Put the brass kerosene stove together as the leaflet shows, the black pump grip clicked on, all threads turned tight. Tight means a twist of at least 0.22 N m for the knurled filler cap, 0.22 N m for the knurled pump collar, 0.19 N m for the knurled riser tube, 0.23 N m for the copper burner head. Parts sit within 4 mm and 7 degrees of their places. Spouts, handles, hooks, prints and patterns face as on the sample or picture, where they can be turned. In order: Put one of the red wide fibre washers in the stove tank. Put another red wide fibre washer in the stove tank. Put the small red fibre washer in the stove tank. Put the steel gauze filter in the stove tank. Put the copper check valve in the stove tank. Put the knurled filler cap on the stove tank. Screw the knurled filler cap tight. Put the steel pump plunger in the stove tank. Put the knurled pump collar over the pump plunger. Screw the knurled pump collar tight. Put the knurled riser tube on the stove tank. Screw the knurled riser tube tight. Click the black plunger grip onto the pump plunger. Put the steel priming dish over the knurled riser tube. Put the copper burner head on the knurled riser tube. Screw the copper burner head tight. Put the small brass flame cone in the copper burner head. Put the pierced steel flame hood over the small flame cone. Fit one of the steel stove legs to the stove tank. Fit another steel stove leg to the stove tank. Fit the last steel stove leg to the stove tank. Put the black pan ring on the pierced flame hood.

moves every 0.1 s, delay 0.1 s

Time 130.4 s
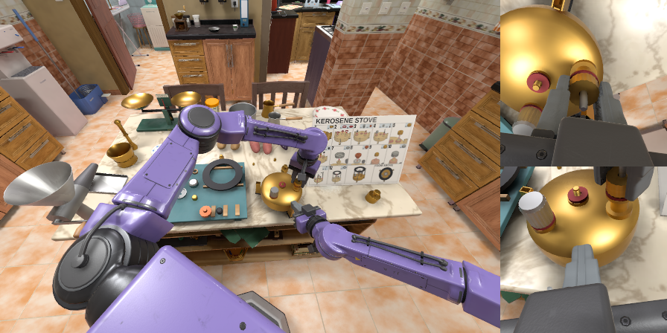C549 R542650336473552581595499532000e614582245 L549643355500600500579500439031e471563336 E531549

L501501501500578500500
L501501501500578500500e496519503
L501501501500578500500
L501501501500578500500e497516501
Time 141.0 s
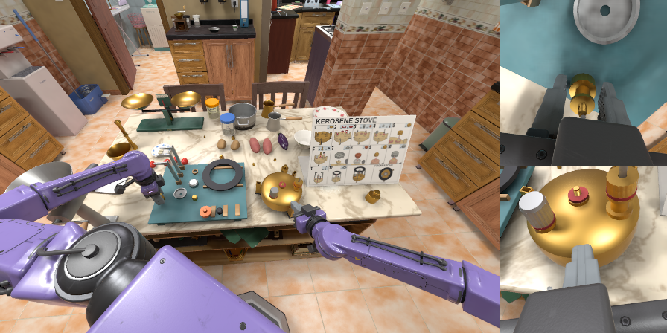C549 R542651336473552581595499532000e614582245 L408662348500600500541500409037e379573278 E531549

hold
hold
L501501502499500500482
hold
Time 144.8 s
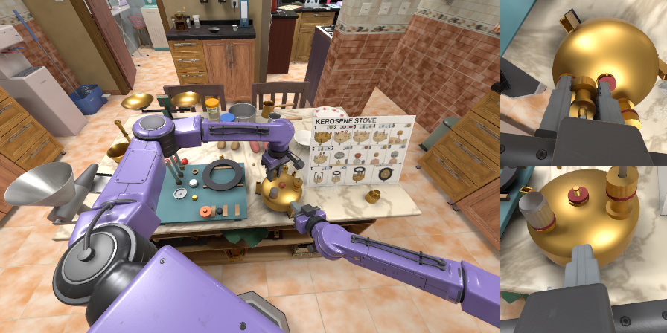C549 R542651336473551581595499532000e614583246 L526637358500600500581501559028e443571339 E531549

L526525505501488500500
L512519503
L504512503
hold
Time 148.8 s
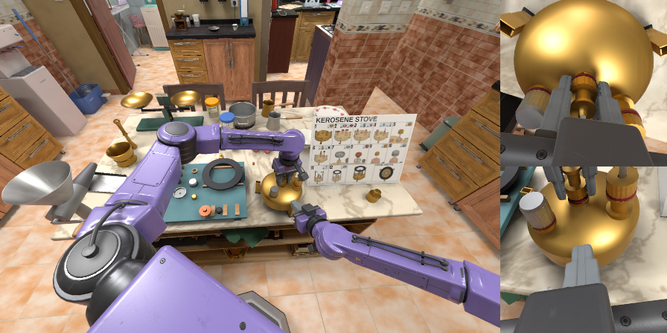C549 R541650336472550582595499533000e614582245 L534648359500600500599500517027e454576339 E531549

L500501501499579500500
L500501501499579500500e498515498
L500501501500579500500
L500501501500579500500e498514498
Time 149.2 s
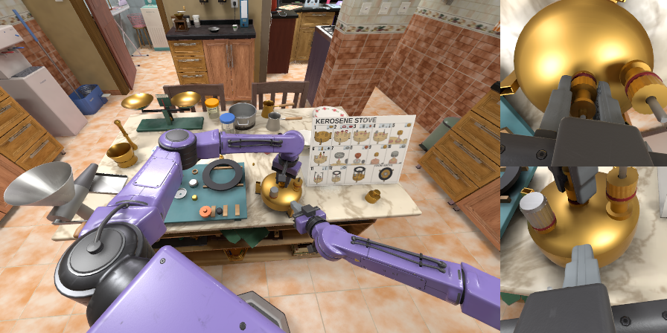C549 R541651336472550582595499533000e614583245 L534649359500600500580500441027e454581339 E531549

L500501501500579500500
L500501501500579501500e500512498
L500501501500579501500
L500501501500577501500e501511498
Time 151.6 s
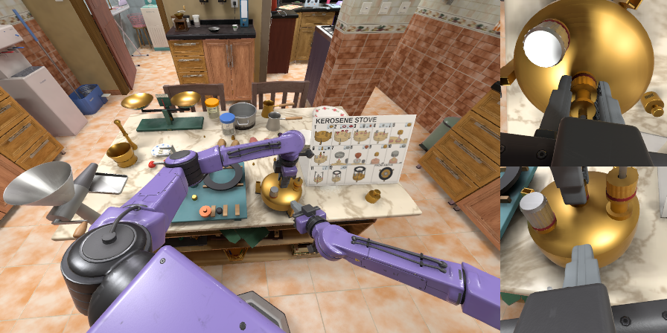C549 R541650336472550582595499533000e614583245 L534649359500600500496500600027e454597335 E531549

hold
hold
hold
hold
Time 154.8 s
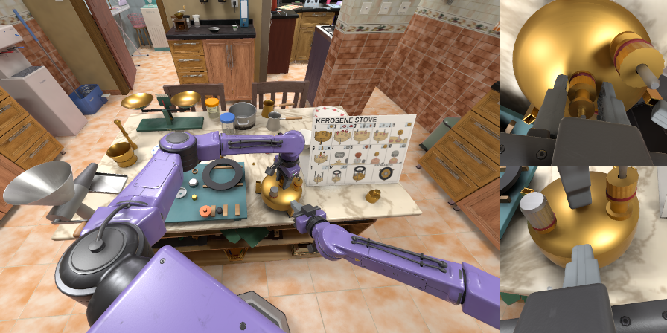C549 R542650336472550582595499533000e614583245 L534648359500600500547500412035e454583339 E531549

L500501502500424499500e499492501
L500501502500424499500
L500502502499423500500e501489501
L501502502499423500500
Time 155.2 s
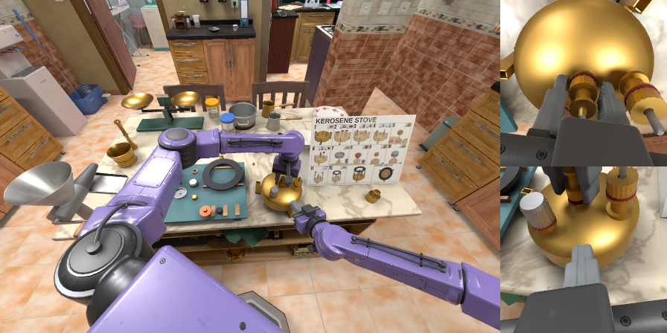C549 R542650336472550582595499533000e614583245 L534649359500600501598500480035e454581339 E531549

L501502502499426500500e503490501
L501501502500443500500
L500501502500465500500
hold
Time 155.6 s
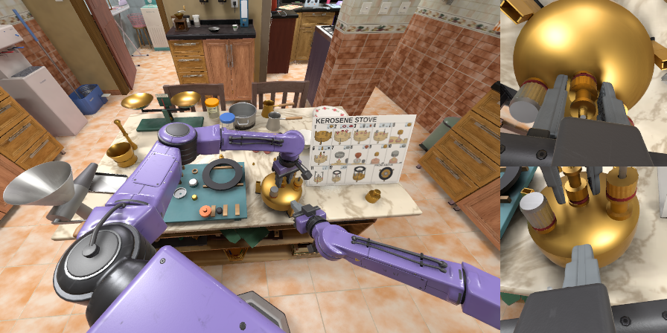C549 R542650336472550582595499533000e614583245 L534648359500600500587500549035e454577340 E531549

L500501501500494500485
hold
hold
hold
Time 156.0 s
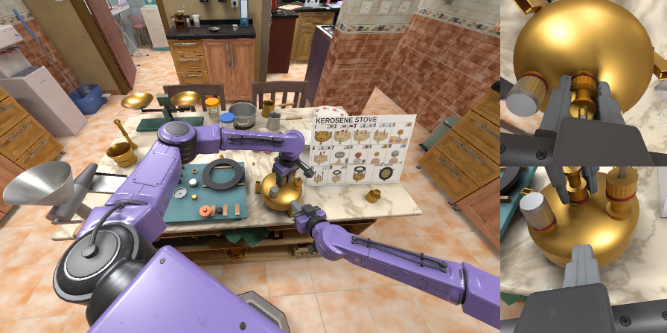C549 R542650336472550582595499533000e614583245 L534648359500600500583500556028e454576339 E531549

L500501502500503500500
L500501502500520500490
L500501502500541500500e497509499
L500501502500560500500
L500501502499571500500
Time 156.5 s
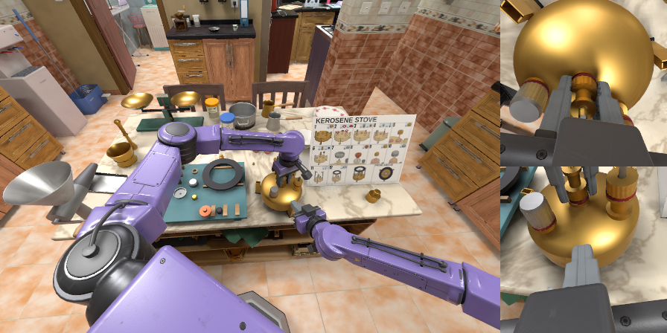C549 R541650336472550582595499533000e614583245 L534649359500600500593500537027e454577340 E531549

L500501502499575500500e499512499
L500502502500576500500
L501502502500576500500e500514499
L501502502500576500500
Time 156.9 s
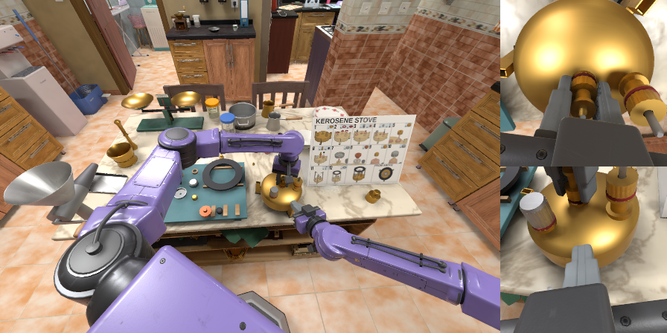C549 R542650336472550582595499533000e614583245 L534649359500600500593500463027e454580339 E531549

L501502502500576500500e500513498
L501502501500577501500
L501502501500577501500e499513497
L501502501500577501500
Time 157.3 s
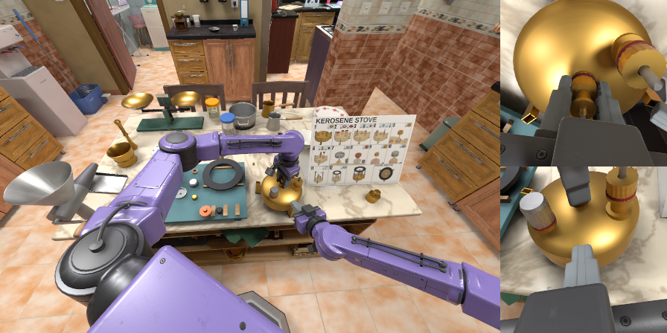C549 R542650336472550582595499533000e614583245 L534649359500600500540500408027e453584339 E531549

L501502501500577501500e502512498
L501502501500577500500
L501502501500577500500e499513497
L501502501500577500500
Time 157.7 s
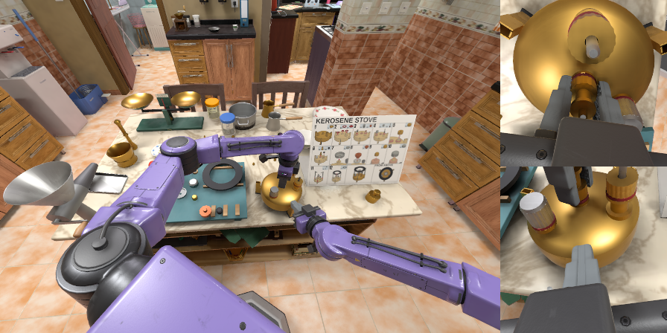C549 R542650336472550582595499533000e614583245 L534649359500600500464500407027e453587338 E531549

L501502500500576500500e500512497
L501502500500576500500
L501502500500576500500e500511497
L501502500500577500500
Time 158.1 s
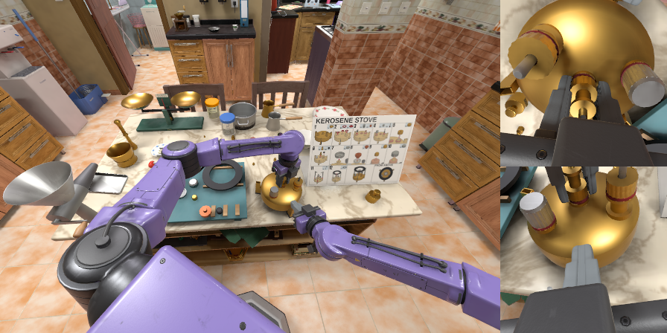C549 R542650336472550582595499533000e614583245 L534649359500600500413500451027e453590337 E531549

L501502500500577500500e500513496
L501502500500577500500
L500502500500577500500e500513496
L500502500500577500500
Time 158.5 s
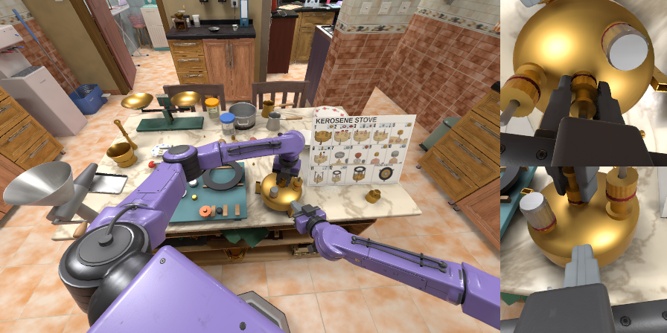C549 R542650336472550582595499533000e614583245 L534649359500600500407500536027e453593336 E531549

L500502500500577500500e500512496
L500502500500577500500
L500502500500577500500e500511496
L500502500500574500500
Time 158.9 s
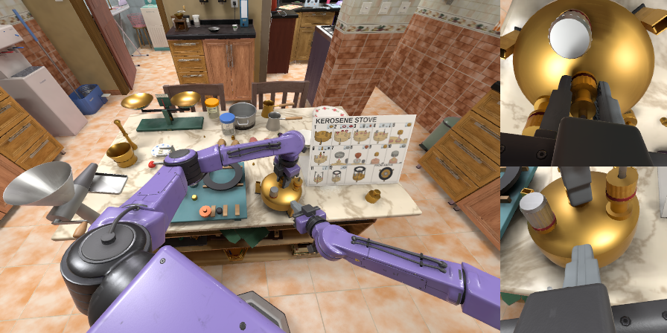C549 R541650336472550582595499533000e614583245 L534649359500600500460500592027e453596336 E531549

L500502501500557500500
hold
hold
L500502501500506500500
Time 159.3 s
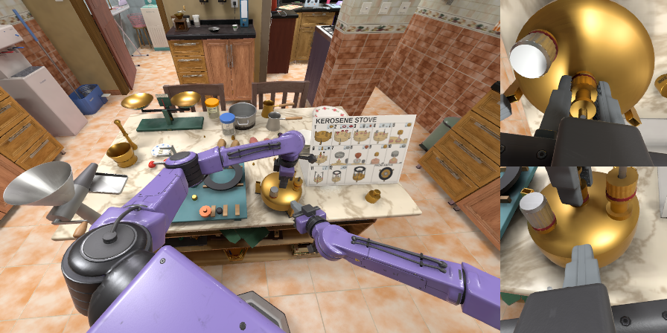C549 R542650336472550582595499533000e614583245 L534649359500600500516500599027e454597335 E531549

hold
hold
hold
L500502501500500500510
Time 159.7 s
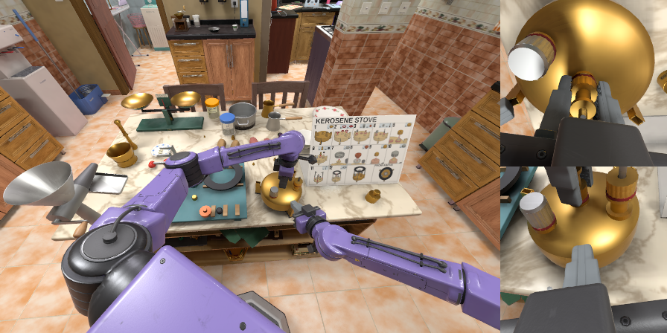C549 R541650336472550582595499533000e614583245 L534649359500600500519500598027e454598335 E531549

L500502501500500500508
L500501501500497500500
L500501502500480500500e500500500
L500501502500458500500
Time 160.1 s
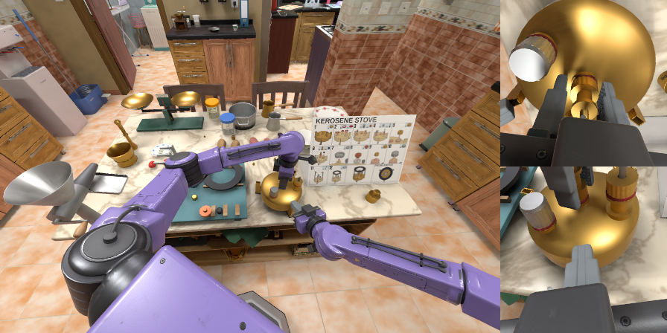C549 R542650336472550582595499533000e614583245 L534649359500600500519500598035e454598335 E531549

L500501502500440500500e500495502
L500501502500429500500
L500501502500426500500e500493503
L500502502499424500500
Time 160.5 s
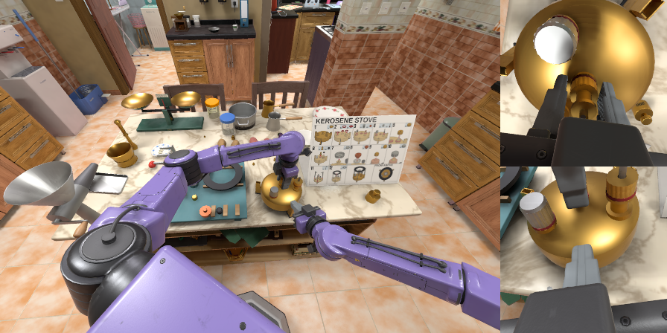C549 R542650336472550582595499533000e614583245 L534649359500600501462499593035e453596336 E531549

L501501502499424500500e500493502
L500502502499423500500
L501501502500423500500e500492502
L500501502500423500500
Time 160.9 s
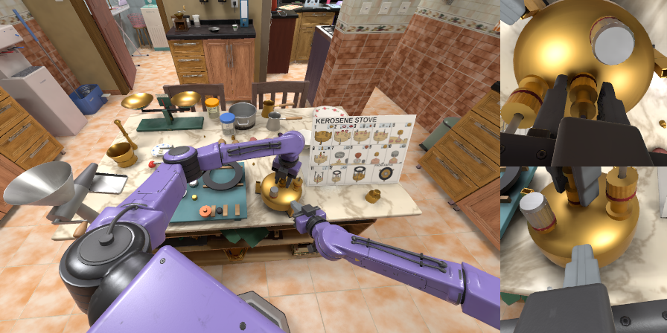C549 R542650336472550582595499533000e614583245 L534649359500600500408500539035e453594336 E531549

L500501501500424500500e500491503
L500501502500424500500
L500502502500424500500e500492502
L501501502500423500500
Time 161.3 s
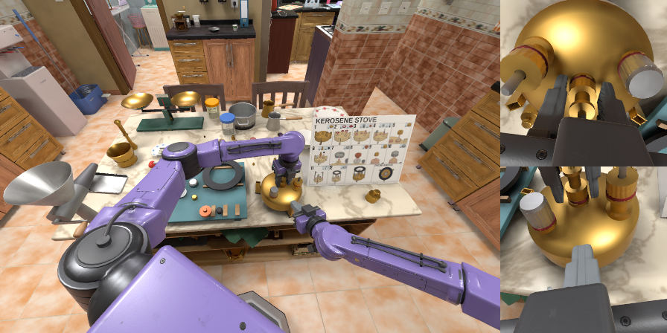C549 R542650336472550582595499533000e614583245 L534649359500600501407500463035e453591337 E531549

L500502502499423500500e500492502
L500501501499423500500
L500501502499424500500e500492502
L500501502500424500500
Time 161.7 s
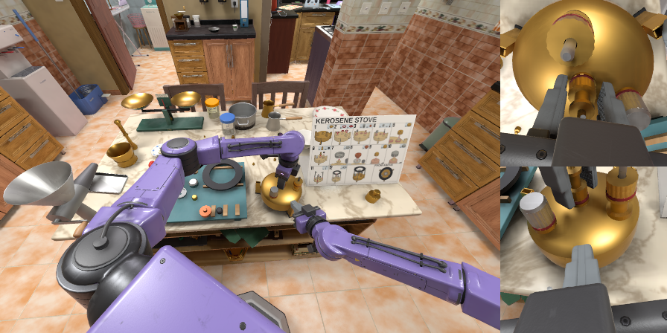C549 R542650336472550582595499533000e614583245 L534649359500600500461500408035e453587338 E531549

L501501502500424500500e499492501
L501502501500423500500
L501502501500423500500e500492501
L501502502500423500500
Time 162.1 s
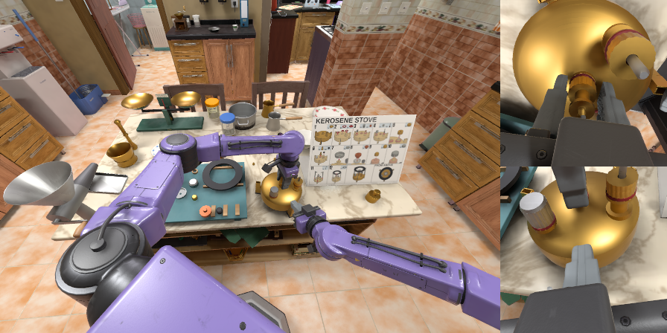C549 R542650336472550582595499533000e614583245 L534649359500600500538500407035e453585339 E531549

L501501502500424500500e500491501
L500501502500424500500
L500501502499424499500e501489502
L500501502499423499500
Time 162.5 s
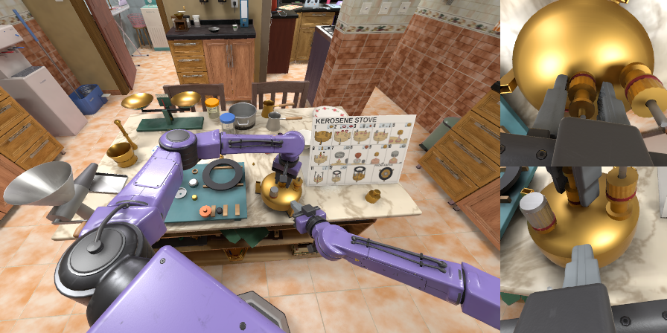C549 R542650336472550582595499533000e614583245 L534649359500600500592501461035e454582339 E531549

L500501502500423499500e500490501
L500501502500426500500
L500501501500443500500
hold
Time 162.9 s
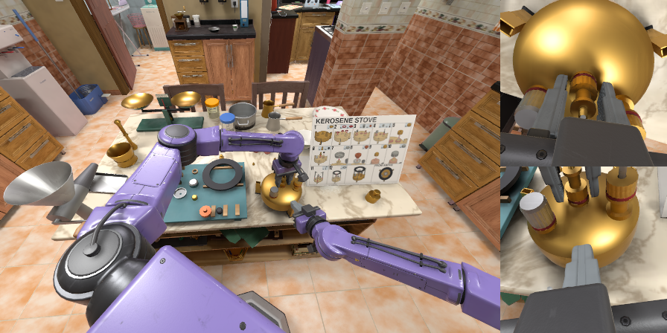C549 R542651336472550582595499533000e614584245 L534649359500600501593500537035e454578340 E531549

hold
L501501502500494500485
hold
hold
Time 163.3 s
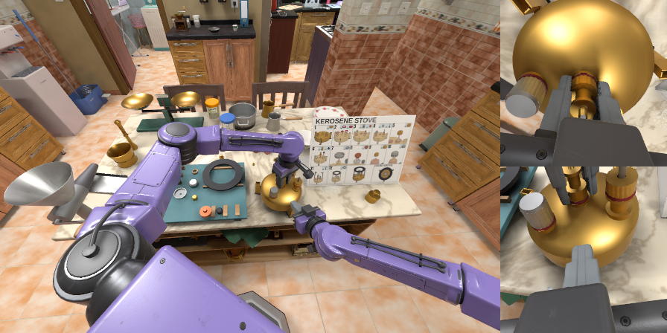C549 R541651336472550582595499533000e614584245 L534649359500600501583500556027e454577340 E531549

hold
L501501502499503500500
L501501502499519500490e500505500
L500502502499540500500
L500502502500559500500e497513499
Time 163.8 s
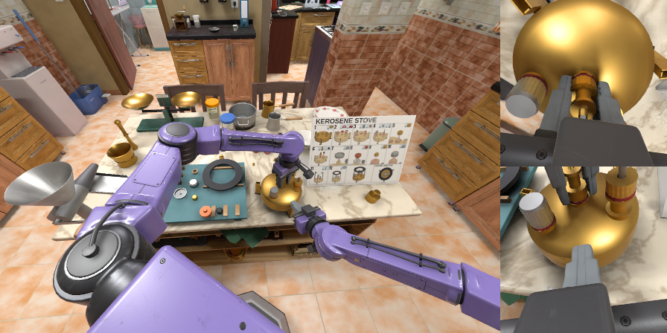C549 R542651336472550582595499533000e614584245 L534649359500600501584500554027e455577340 E531549

L501502502500569500500
L501502502500573500500e500513499
L501502502500574500500
L501502502500574500500e500513499
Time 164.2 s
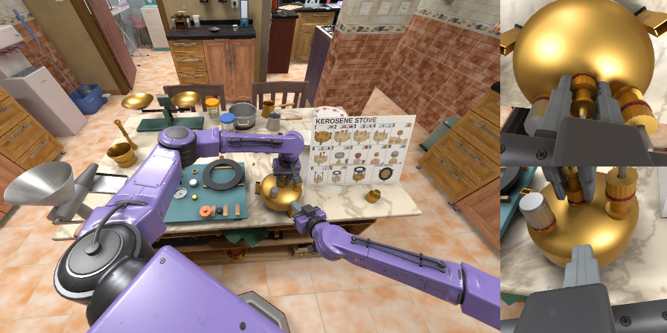C549 R542651336472550582595499533000e614584245 L534649359500600500600500494027e454580339 E531549

L501502502500575501500
L501502502500574501500e500513498
L502502502500575501500
L502502502500574501500e502511498
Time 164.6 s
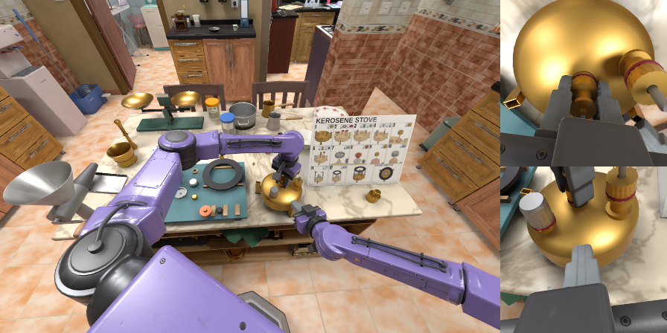C549 R542650336472550582595499533000e615583245 L534649359500600500568500427027e453583339 E531549

L502502502500575501500
L502502501500575500500e500513497
L502502501500575500500
L502502501500575500500e500513497
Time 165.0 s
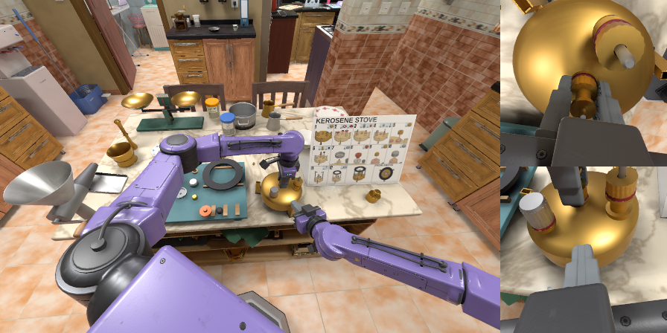C549 R542650336472550582595499532000e615583245 L534649359500600500498500400027e454585338 E531549

L502502501500575500500
L502502501500575500500e500511497
L502502500500575500500
L502502500500574500500e500511497
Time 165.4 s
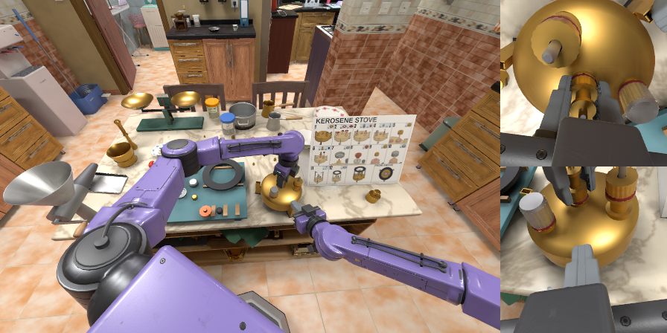C549 R542650336472550582595499532000e614583245 L534649359500600500429500429027e453589338 E531549

L502502500500574500500
L502502500500575500500e500511497
L501502500500573500500
L501502500500556500500e500509497
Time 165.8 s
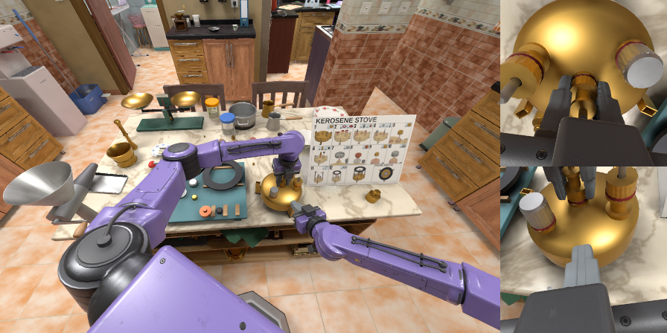C549 R542650336472550582595499533000e614583245 L534649359500600500400500497027e454591337 E531549

hold
L501502500500516500500
hold
hold
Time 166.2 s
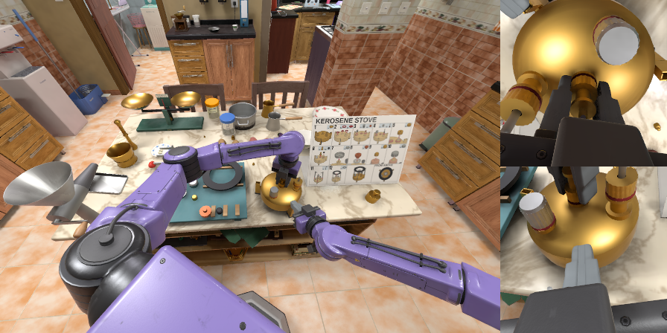C549 R541650336472550582595499533000e614583245 L534649359500600501410500543027e453594336 E531549

hold
L501502500500506500500
L501502500500512500500
L500502500500518500500
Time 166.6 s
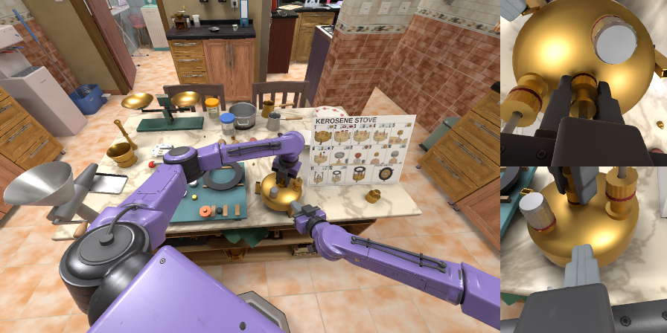C549 R542650336472550582595499533000e614583245 L534649359500600501411500546027e454594336 E531549

L500502500499520500500
L500502500499516500500
Le501504499
hold
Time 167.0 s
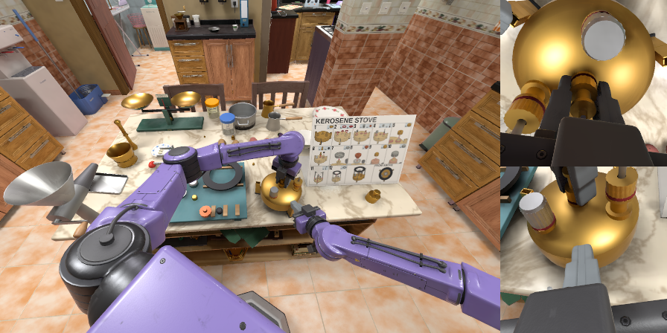C549 R541650336472550582595499533000e614583245 L534649359500600501421500561027e453594336 E531549

hold
hold
hold
L501502501500510500500
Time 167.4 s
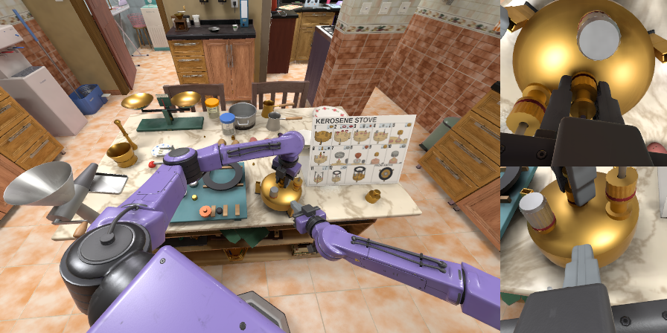C549 R542650336472550582595499533000e614583245 L534649359500600501423500564027e453595336 E531549

L501502501500518500500
L501502501500518500500
hold
hold
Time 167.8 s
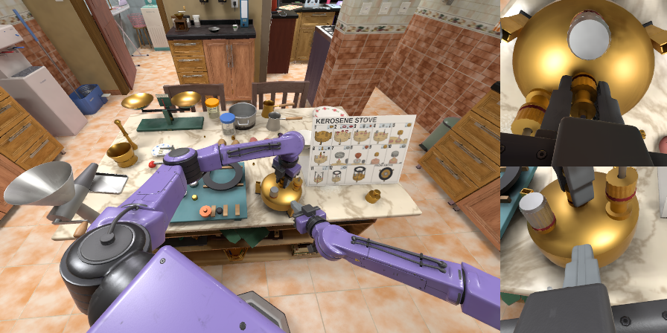C549 R542650336472550582595499533000e614583245 L534649359500600501433499574026e453595336 E531549

hold
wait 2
L501502501499508500500
L501502501500513500500e501504499
L501502501500514500500
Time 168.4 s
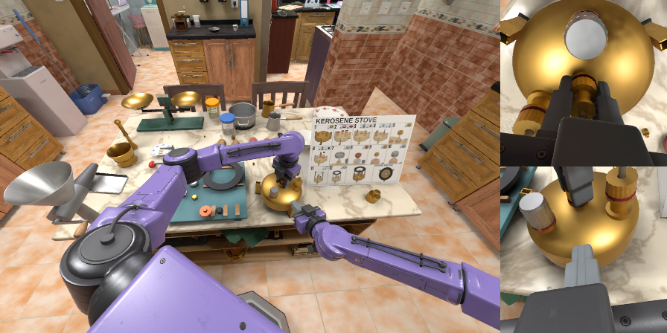C549 R542650336472550582595499533000e614583245 L534649359500600501435499576026e453595336 E531549

hold
hold
hold
hold
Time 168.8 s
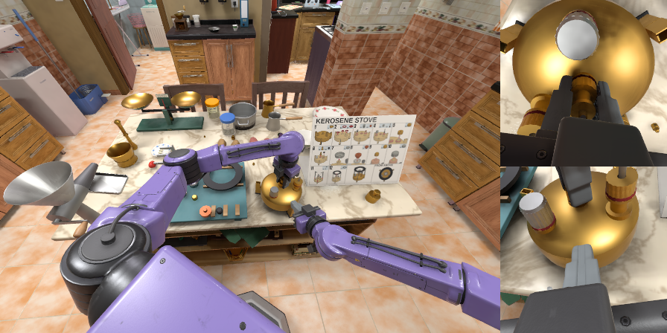C549 R542650336472550582595499532000e614583245 L534649359500600501443499582026e453595336 E531549

hold
L501502501499502501510
hold
hold
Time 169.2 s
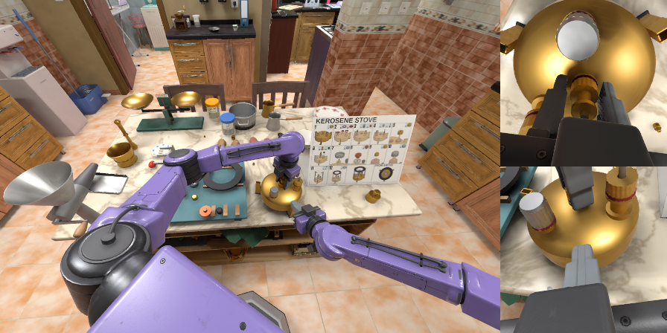C549 R542650336472550582595499532000e614583245 L534649359500600501444500583036e453596336 E531549

hold
L500496502500500500500
L500488502
L500476502
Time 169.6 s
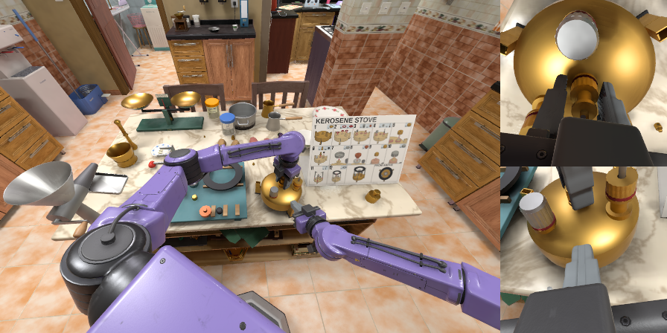C549 R542650336472550582595499532000e614583245 L534649359500600500445499583036e454595336 E531549

L500466502e499484505
L494462499e493483505
L482466495e480485504
L467477489e464489502
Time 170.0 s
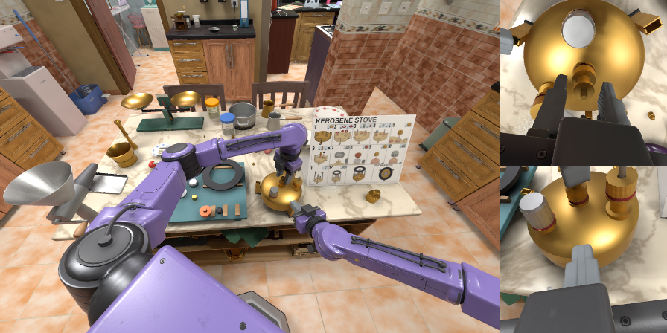C549 R541650336472550582595499533000e614583245 L533639358500600501445499583036e453591337 E531549

L453492484e450494498
L443504480e439500492
L437512478
L434517476499500500497
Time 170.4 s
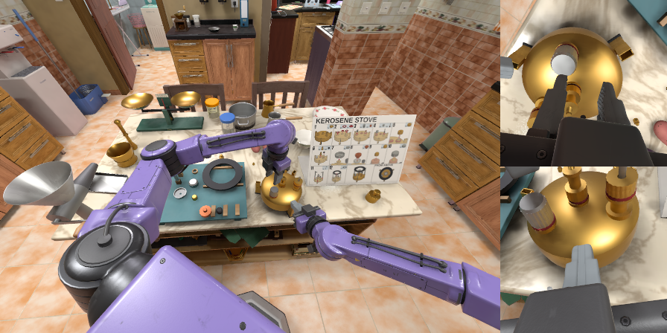C549 R542650336472550582595499533000e614583245 L520635353500600501445499583036e441589337 E531549

L433518475499499500497
L432519475
L432519475
L433519475499500501500
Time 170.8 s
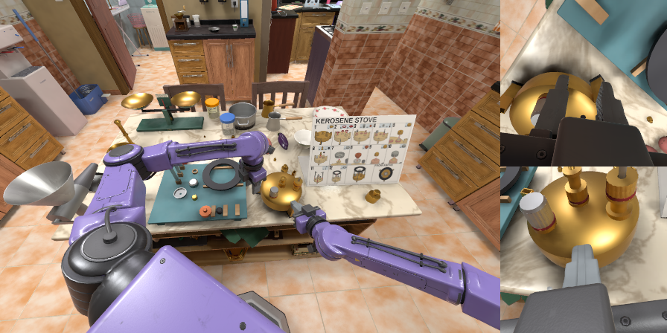C549 R542650336472550582595499533000e614583245 L501640346501600501444499583033e420588331 E531549

L434519476
L438520477
L444522480
L455522484
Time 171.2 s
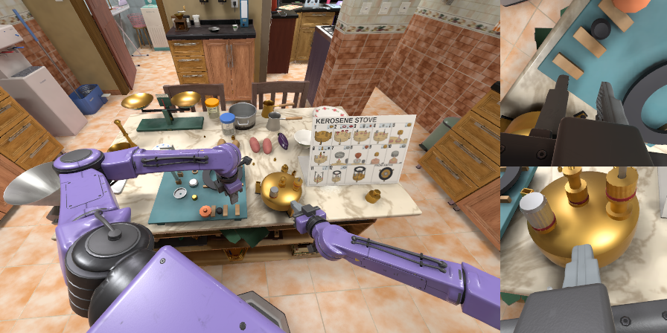C549 R542650336472550582594499533000e614583245 L481646339500600501444499583033e402581320 E531549

L468522489
L480518494
hold
hold
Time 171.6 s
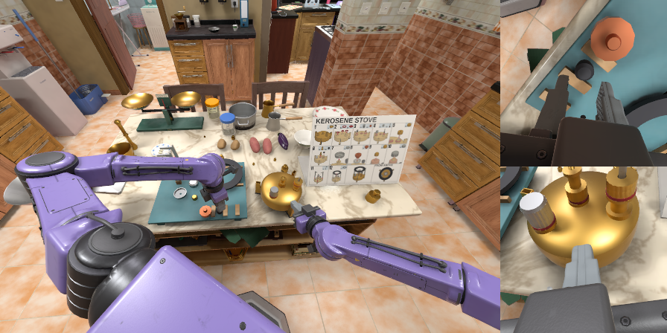C549 R542650336472550582595499533000e614583245 L471652335500600501444500583033e394576312 E531549

L499503501
hold
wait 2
L501511502
L501520502
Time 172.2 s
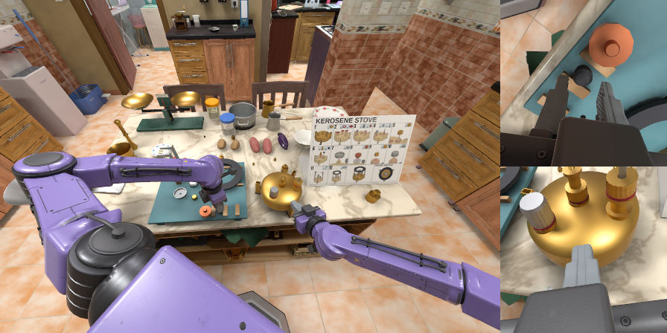C549 R542650336472550582595499533000e614583245 L470652334500600501444500583033e393575311 E531549

L501527502
L501526501
L500520502
L500513501
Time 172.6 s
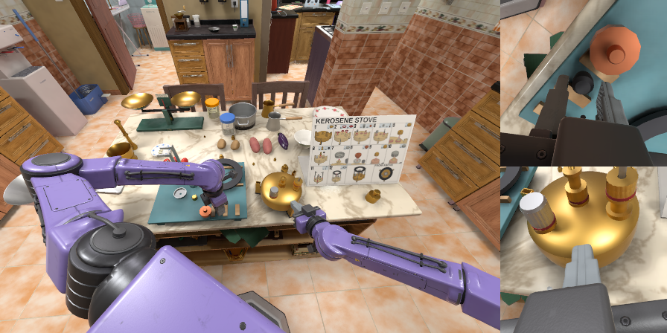C549 R542650336472550582595499533000e614583245 L470658335500600500444500583033e394577313 E531549

hold
hold
hold
L500501502500500500482
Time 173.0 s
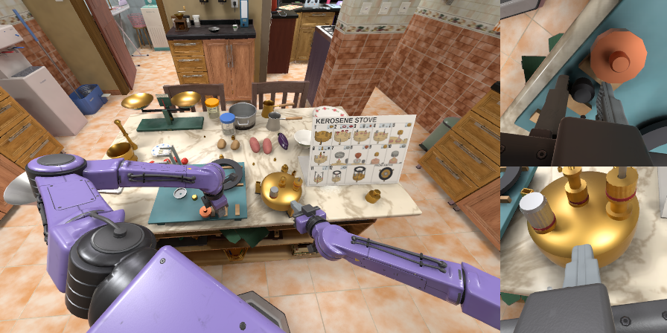C549 R542650336472550582595499533000e614583245 L470661335500600500444500583033e395578313 E531549

hold
hold
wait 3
L501493502
L503484502
